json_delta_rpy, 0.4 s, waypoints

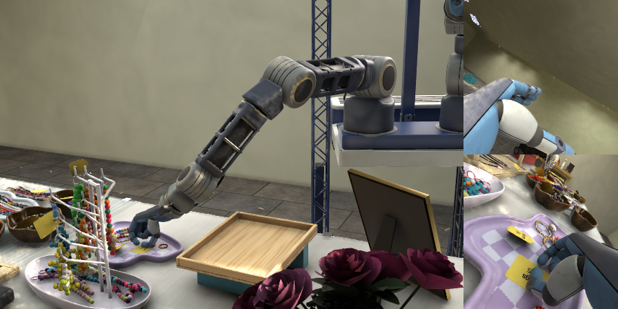R 623 -711 5, 22 -24 -95, -46 -88 12, 1, tips 15 30 89, 15 52 91, 5 37 61, -9 34 54. L 667 -73 581, 53 -84 15, -77 -54 -34, 81, tips 13 10 103, 18 -89 104, 3 -89 105, -11 -90 102. Camera 1799 -338 583, -95 -12 -28, -11 99 -4

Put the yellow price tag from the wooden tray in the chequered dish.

{"right": {"position": {"x": -0.1, "y": 0.4, "z": -2.3}, "grip": 0.33, "thumb": {"thumb_x": -2.2, "thumb_y": -20.3, "thumb_z": 2.1}, "index": {"index_x": -1.8, "index_y": 12.8, "index_z": -0.1}, "middle": {"middle_x": 0.0, "middle_y": 0.0, "middle_z": 1.0}, "ring": {"ring_x": 0.0, "ring_y": 0.0, "ring_z": 1.0}}, "left": {"position": {"x": 0.0, "y": -0.2, "z": 0.1}, "rotation": {"roll": -0.1, "pitch": -0.1, "yaw": 0.0}}}
